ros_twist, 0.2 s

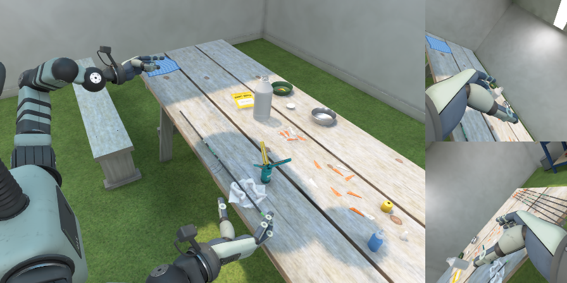R 464 -237 1110, 64 77 1, 75 -62 -25, 81, tips 13 -10 103, 18 89 104, 3 90 105, -11 90 102. L 492 310 1194, 89 -45 0, -44 -89 13, 56, tips 13 8 104, 13 -86 105, 5 -37 62, -8 -34 56. Camera 264 -516 1571, 33 69 -64, 89 -46 -3

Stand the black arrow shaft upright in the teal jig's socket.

right_twist: {linear: {x: 0.001, y: 0.002, z: 0.000}, angular: {x: 0.00, y: 0.00, z: 0.00}}
right_gripper: {position: 0.081}
right_thumb: {thumb_x: 0.000, thumb_y: 0.000, thumb_z: 0.000}
right_index: {index_x: 0.000, index_y: 0.000, index_z: 0.000}
right_middle: {middle_x: 0.000, middle_y: 0.000, middle_z: 0.000}
right_ring: {ring_x: 0.000, ring_y: 0.000, ring_z: 0.000}
left_twist: {linear: {x: 0.070, y: 0.002, z: -0.144}, angular: {x: 0.37, y: 0.18, z: -0.44}}
left_gripper: {position: 0.042}
left_thumb: {thumb_x: 0.001, thumb_y: -0.034, thumb_z: -0.031}
left_index: {index_x: 0.000, index_y: 0.032, index_z: -0.035}
left_middle: {middle_x: 0.000, middle_y: 0.000, middle_z: 0.000}
left_ring: {ring_x: 0.000, ring_y: 0.000, ring_z: 0.000}
